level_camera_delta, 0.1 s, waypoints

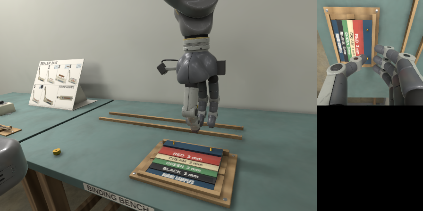R 86 194 438, 0 100 -1, 48 0 88, 16, tips 0 -20 176, 30 19 178, 0 18 178, -30 19 178. Base. Camera 302, -3 31 95, 100 8 0

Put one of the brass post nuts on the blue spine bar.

R500501500500500500501t500500500i500500500m500500500r500500500 B509500491
